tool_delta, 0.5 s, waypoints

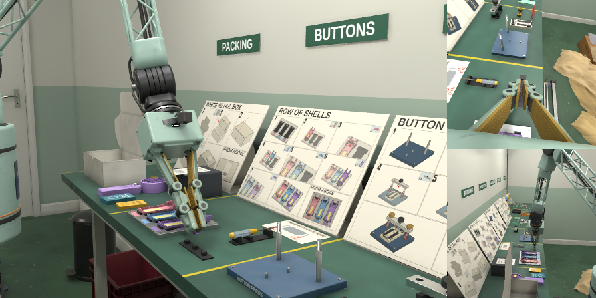R -60 281 906, 29 81 -50, -86 0 -50, 6. Camera 1142, 0 15 99, 100 0 0

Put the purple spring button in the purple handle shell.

R424452446500501500494
